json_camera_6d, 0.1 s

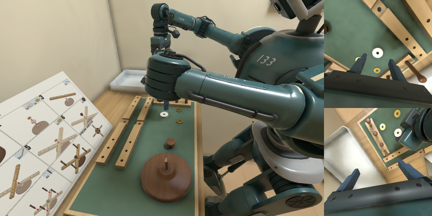R -2 -225 746, 3 82 57, -47 51 -72, 110. L 7 -22 705, 2 82 57, -32 -53 78, 63. Base. Camera 474, -2 -82 -57
{"right": {"position": [-0.002, -0.225, 0.746], "rotation": [0.884, 0.245, -0.399, -0.467, 0.513, -0.720], "gripper": 0.110}, "left": {"position": [0.007, -0.022, 0.705], "rotation": [-0.946, 0.200, -0.255, -0.324, -0.531, 0.783], "gripper": 0.063}, "base": [0.000, 0.000, 0.000]}

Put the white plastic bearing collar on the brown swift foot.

{"right": {"position": [-0.001, -0.225, 0.745], "rotation": [0.884, 0.245, -0.399, -0.467, 0.513, -0.720], "gripper": 0.110}, "left": {"position": [0.007, -0.015, 0.710], "rotation": [-0.945, 0.205, -0.257, -0.328, -0.537, 0.777], "gripper": 0.063}, "base": [0.000, 0.000, 0.000]}
